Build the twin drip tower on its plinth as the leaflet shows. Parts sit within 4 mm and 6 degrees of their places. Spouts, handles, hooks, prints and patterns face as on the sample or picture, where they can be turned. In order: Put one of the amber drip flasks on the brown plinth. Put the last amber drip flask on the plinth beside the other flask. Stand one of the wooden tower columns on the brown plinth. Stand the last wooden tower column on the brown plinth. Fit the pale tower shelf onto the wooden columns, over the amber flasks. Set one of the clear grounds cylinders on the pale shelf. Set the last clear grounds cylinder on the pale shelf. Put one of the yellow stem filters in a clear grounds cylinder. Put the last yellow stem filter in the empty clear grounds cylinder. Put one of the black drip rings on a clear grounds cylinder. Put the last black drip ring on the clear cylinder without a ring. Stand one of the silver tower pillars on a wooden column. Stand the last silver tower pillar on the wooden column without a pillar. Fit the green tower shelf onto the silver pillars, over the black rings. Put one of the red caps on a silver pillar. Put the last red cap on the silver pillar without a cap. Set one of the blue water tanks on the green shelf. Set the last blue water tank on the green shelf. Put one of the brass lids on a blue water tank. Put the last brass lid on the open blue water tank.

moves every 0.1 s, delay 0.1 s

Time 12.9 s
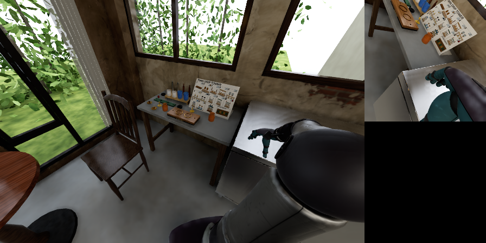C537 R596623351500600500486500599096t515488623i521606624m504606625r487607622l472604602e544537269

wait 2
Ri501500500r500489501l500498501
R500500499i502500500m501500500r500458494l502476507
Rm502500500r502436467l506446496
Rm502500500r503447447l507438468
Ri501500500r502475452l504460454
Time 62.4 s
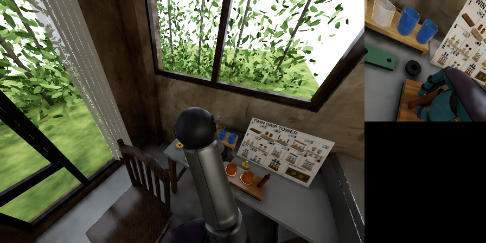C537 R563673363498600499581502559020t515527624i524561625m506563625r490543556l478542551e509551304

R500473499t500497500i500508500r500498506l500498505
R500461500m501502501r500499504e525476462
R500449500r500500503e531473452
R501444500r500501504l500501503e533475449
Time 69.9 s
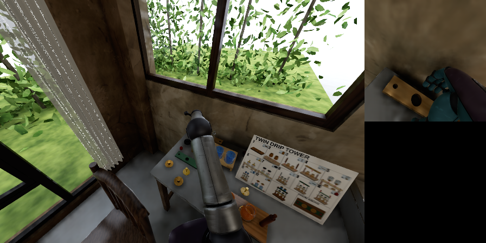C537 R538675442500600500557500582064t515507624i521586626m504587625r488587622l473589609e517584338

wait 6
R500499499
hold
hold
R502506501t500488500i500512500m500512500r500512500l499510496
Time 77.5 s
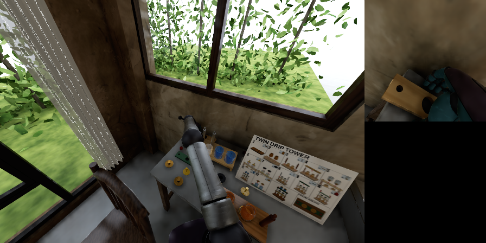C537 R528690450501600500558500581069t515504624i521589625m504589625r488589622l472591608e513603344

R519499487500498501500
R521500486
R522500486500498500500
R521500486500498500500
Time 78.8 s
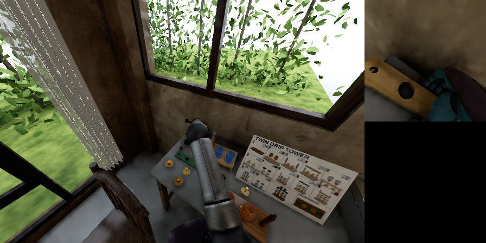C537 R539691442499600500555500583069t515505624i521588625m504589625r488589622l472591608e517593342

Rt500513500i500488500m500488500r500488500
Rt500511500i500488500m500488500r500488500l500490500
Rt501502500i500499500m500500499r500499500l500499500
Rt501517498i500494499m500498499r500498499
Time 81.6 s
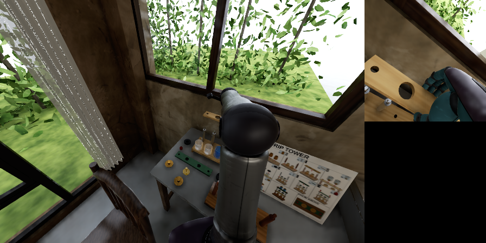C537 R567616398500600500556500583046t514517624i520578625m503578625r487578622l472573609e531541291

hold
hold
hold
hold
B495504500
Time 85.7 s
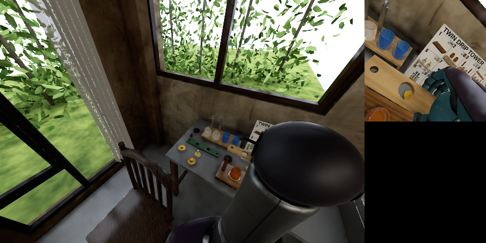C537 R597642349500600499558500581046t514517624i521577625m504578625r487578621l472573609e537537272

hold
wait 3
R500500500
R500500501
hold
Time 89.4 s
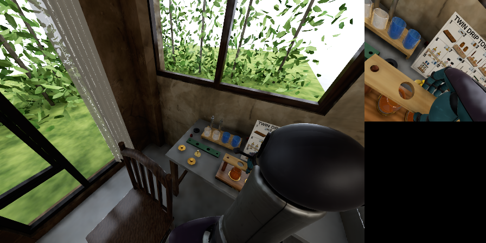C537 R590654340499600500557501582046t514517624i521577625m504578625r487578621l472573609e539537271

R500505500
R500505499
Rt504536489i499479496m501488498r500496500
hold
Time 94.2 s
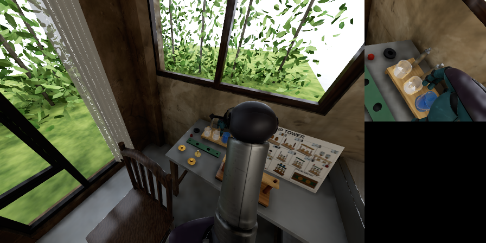C537 R565643405500600499511501599067t515506625i523588626m506588625r490540566l478539560e540548305

R475515561501487500500
R478526554501488500500
R483537544501490500500
R488541531501493500500
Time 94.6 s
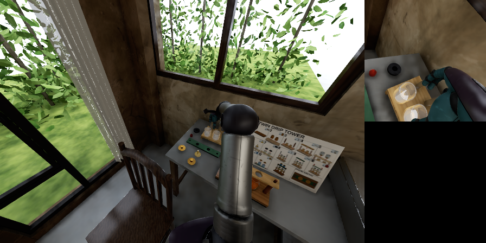C537 R556648426500600499496501600067t515506625i523588626m506588625r490540566l478539560e542559320

R494538518
R497527508
R499515502
hold
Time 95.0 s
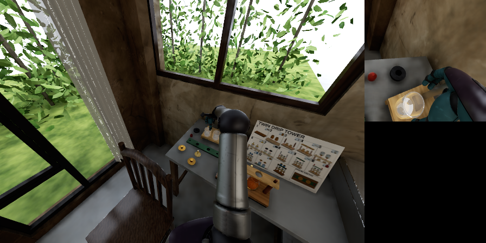C537 R553661434500600499489501599067t515506625i523588626m506588625r490540566l478539560e544570330

hold
hold
hold
R501507499500500501500
R501516499
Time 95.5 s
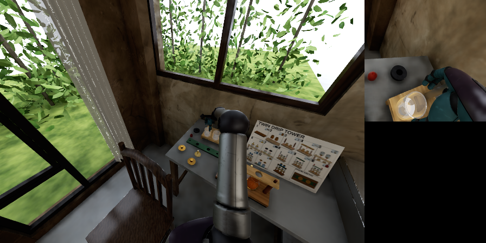C537 R553662434500600500490500599067t515506625i523588626m506588625r490540566l478539560e544570330

R502525499
R501528499
R501525499
R500519499
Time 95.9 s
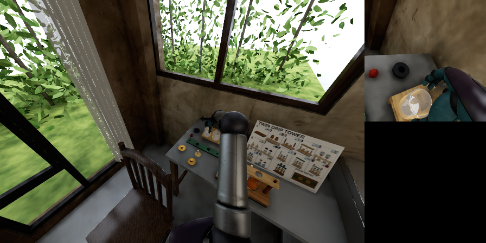C537 R553670435500600499490500599067t515506625i523588626m506588625r490540566l478539560e547574332

R500511499
hold
hold
hold
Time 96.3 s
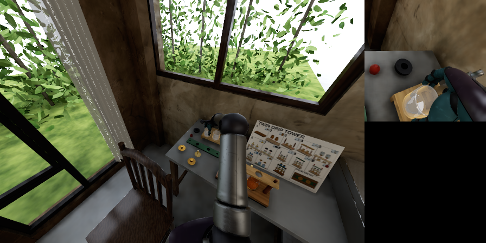C537 R553674434500600500490500599067t515506625i523588626m506588625r490540566l478539560e547575333

hold
Rt500511500i500490500m500488500
hold
Rt500511500i500490500m500488500
Rt500499500i500498500m500499500
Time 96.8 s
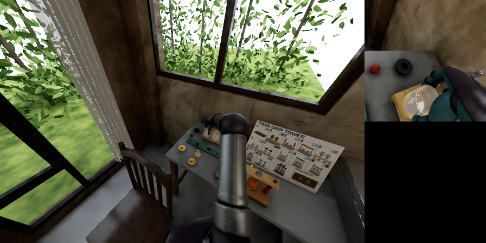C537 R553674434500600500490500599052t515513625i523580626m506580626r490540566l478539560e547575333

Rt501506499m500497499r500500499l501500499
Rt501513498i500496499m500495498r500500497l501500497
Rt501518498i500494499m500492498
Rr500500497
R500493499t501518498i499490499m500489498r500500497l501500497
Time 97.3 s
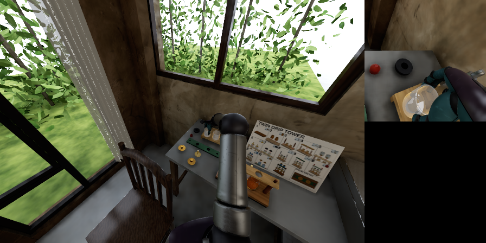C537 R553674434500600500490500599050t515514624i524579625m506579625r490540563l479539557e547575333

R500482499
R500466499r500500497
R500449498t501518497r500500497l500500498
R501437496
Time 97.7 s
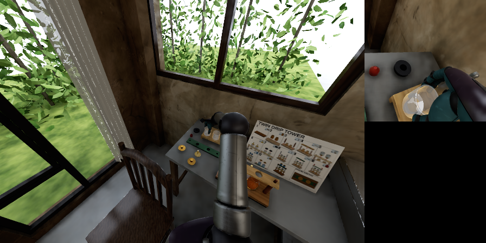C537 R553667434500600500489500599050t515514625i524578625m506578625r490540560l479539555e546571330

R503431492i499492499r500501497l500500498
R505431484e491470474
R509434475
R512444462r499501499l500501499
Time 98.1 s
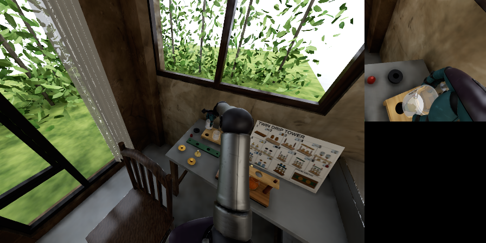C537 R554645431500600500490500599050t515514625i524578625m506578625r491541557l479539552e543561322

R516458450
R519473440
R521485435r500502499l500501499
R522491432
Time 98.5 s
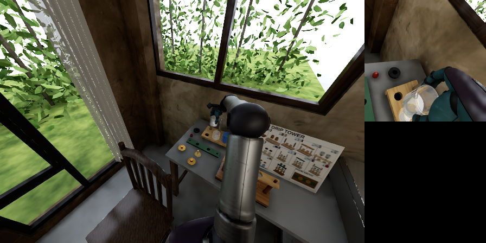C537 R560632415500600500490500599050t515514625i524578625m506578625r490541557l478540552e544549306

R522494431
R522495430
R522496431
R522497431
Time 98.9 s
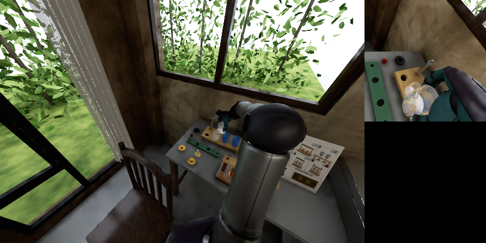C537 R566630396500600500490500599050t515514625i524578625m506578625r490543556l478541551e545542292

R522497431
R522499431
R522501431
R521504432
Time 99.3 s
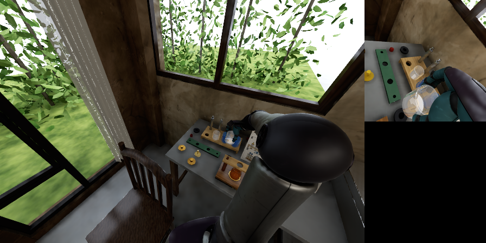C537 R574630370500600500490500599050t515514625i524578625m506578625r490543556l478541551e541537274

R520508435
R518513445500500500500
R513517460
R508516476
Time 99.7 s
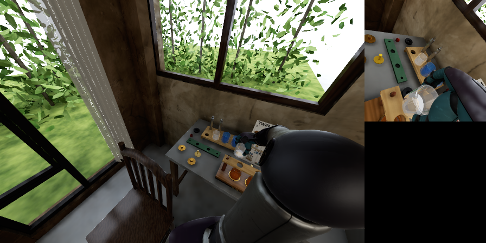C537 R581633350500600500490500599050t515514625i524578625m506578625r490543556l478541551e537536266

hold
hold
hold
R500500499
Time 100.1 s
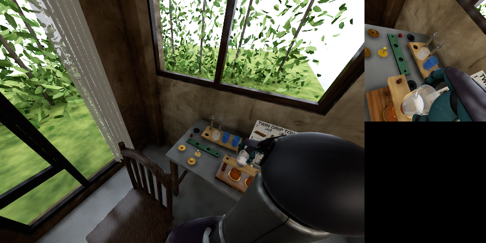C537 R582636346500600500490500599050t515514625i524578625m506578625r490543556l478541551e537536266

hold
R500501500
R499507500500500499500
R499515500
R499520499
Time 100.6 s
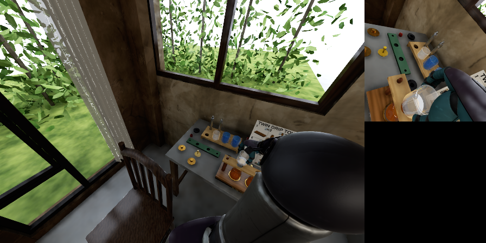C537 R582638346500600500490500599050t515514625i524578625m506578625r490543556l478541551e538536267

R500522499t500518497l500501500
R500519499
R500514499
R500508499
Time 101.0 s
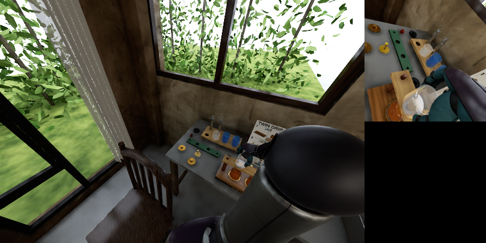C537 R582645346500600500489500599050t514514624i524578625m506578625r490543556l478542551e541537270

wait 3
Rt500514498i499494499m500492498
Rt500505500i500498500m500497500
R500499500t500499500i500501500m500501500
R500497500t500497500i500503500m500503500
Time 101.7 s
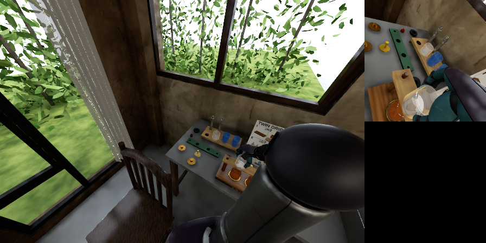C537 R582646346500600500490500599051t514512624i524579626m506579626r490543556l478542551e541537271

R500492500t500495500i500505500m500505500
R500484500t501492500i500510500m500510500r500498504l501498502
R499472501t501494500i500508500m500508500r500499504l500499503
R499464506t501497500i500504500m500504500r500498507l500499504
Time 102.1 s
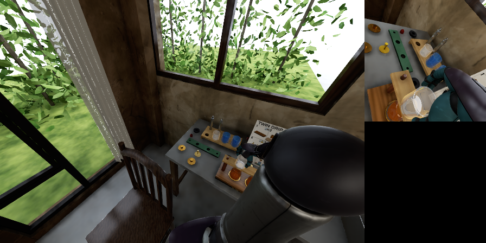C537 R581641346501600500489500599067t515505625i524588626m506588626r490542559l478541552e539536268

R496467521r500500504l500499503
R494476537r500500504l501498504
R491490554r500500502
R490502564r500500502l501499503
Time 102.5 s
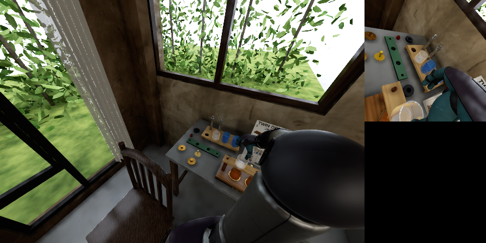C537 R580632356501600500490500599068t515505624i524588626m506588626r490541564l478539557e539536270

R488511569r500500502
R488516570r500500502l500500502
R488520570r500499501
R488523569r500499501
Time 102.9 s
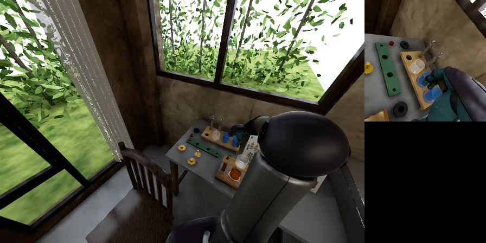C537 R576637379500600499489501599068t515505624i524588626m506588626r490541566l479539559e546540286

R488525568
R489526568
R489527567
R490529565
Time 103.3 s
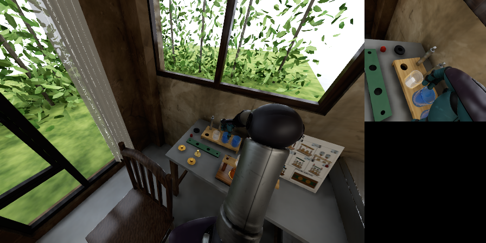C537 R573644399500600499489501599068t515505624i524588626m506588626r490540566l478539560e550546300

R490533561
R491535556
R493534542
R496529527
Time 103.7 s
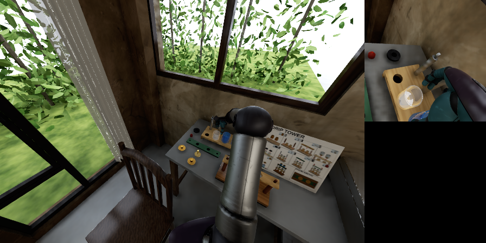C537 R569657421500600499489501599068t515505624i524588626m506588626r490540566l478539560e551562321

R499519512
hold
R500503501
hold
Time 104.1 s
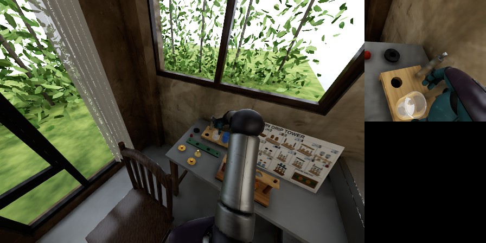C537 R569662425501600500490500599068t515505624i524588626m506588626r490540566l478539560e552566325

hold
hold
R500507498500500501500
R500516498
R500524498
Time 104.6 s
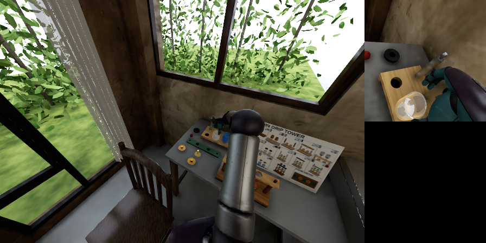C537 R569662425500600500490500599068t515505624i524588626m506588626r490540566l478539560e552566325

R500527499
R500524499e504512509
R500519499e502510508
R500512499
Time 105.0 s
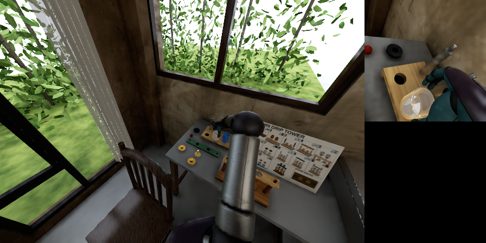C537 R569672425500600500490500599068t515505624i524588626m506588626r490540566l478539560e555570328

hold
hold
hold
hold
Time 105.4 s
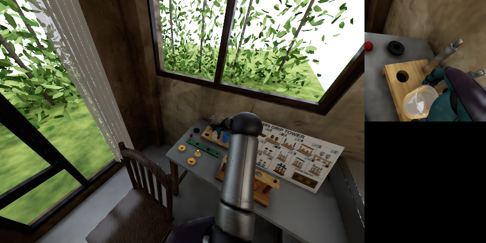C537 R569674425500600500490500599068t515505624i524588626m506588626r490540566l478539560e555571328

Rt500512500i500489500m500488500
hold
Rt500511500i500489500m500488500
Rt500497500m500499500
Rt500505500i500498500m500497499r500500499
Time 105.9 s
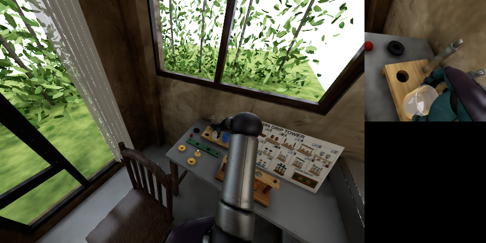C537 R569674425500600500490500599052t515512625i524578626m506579626r490540566l478539560e555571328

Rt501513499i499496499m500494498r500500497l501501498
Rt501520497i499494498m500492497
Ri499493499r500500497l501501497
R500493499t501519497i499490499m500490498r500500497
R500482499r500500497l500500498
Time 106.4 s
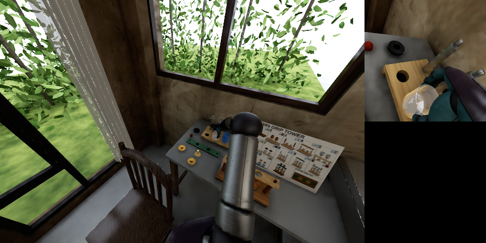C537 R569674425500600500490500599050t515514624i524578625m506579625r490540563l479540557e555571328

R500466499r500500497l500500498
R500451499r500500497l500500498
R500438498
R501431496r500501497l500501498
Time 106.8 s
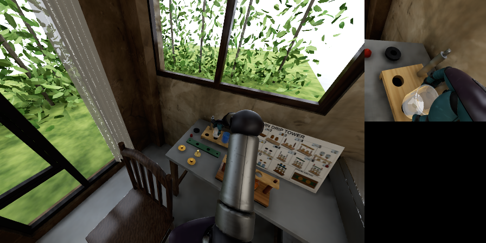C537 R569663425500600500489500599049t515514624i524578626m506578626r490540560l479540554e553567326

R503429491
R505431486500501500500
R508439476r499501499l500501498
R512452465500502500500
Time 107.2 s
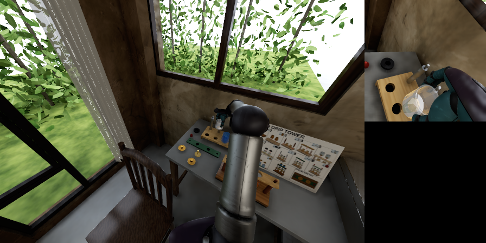C537 R570638421500600500490500600049t515514624i524578626m506578626r490541557l478541552e548556315

R517466453499503500500
R520476444499503500500r500501499
R521481438500503500500
R522483435500503500500
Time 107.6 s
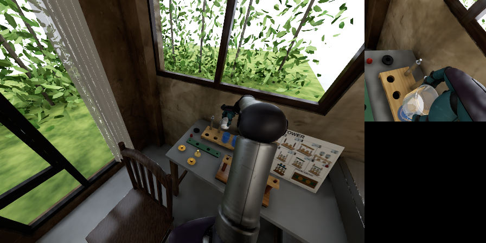C537 R577628404500600500494500600049t515514624i524578626m506578626r490542556l478542551e547547301

R522484434500504500500
R523484434
R523484434499503500500
R523484434499503500500
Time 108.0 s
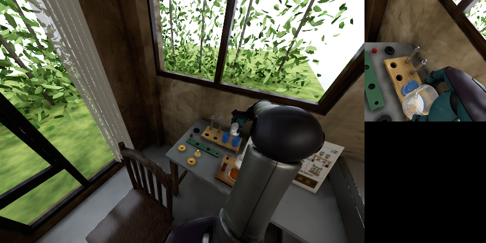C537 R584623382500600500497500600049t515514624i524578626m506578626r490542556l478542551e544540285

R522484434499504500500
R523485434500504500500
R523487433500504501500
R523491433500503500500
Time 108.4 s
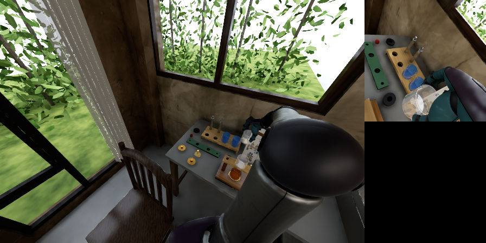C537 R592618361500600500502500600049t515514624i524578626m506578626r490542556l478542551e539537271

R523500434499503500500
R522512437499503500500
R519526445499503500500
R515540457
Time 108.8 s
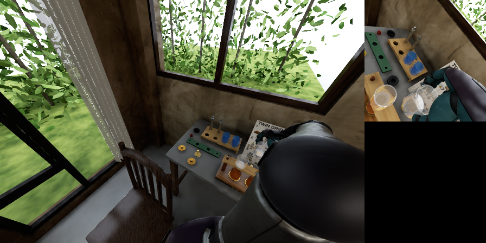C537 R598620342500600500505500600049t515514624i524578626m506578626r490542556l478542551e536536265

R509545471500502500500
R505541484
R502529492
R501516497
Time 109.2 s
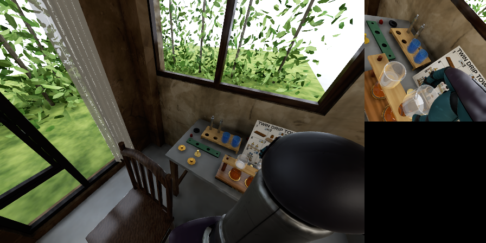C537 R601634332500600500507500600049t515514624i524578626m506578626r490542556l478542551e538536267

hold
hold
hold
hold
R500507500
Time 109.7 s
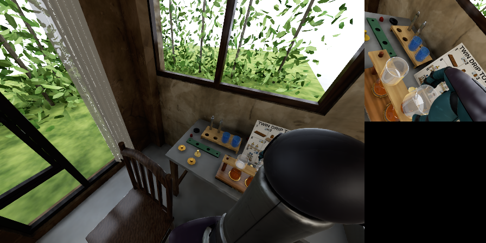C537 R601636332500600500507500600049t515514624i524578626m506578626r490542556l478542551e539536268

R500515500t500518498r500501500
R499522500
R499524500
R499520499
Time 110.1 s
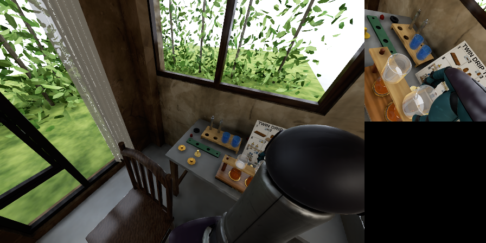C537 R601642332500600500507500600050t515513625i524577626m506578626r490543556l478542551e542537271

R500514499
R500508499
hold
hold
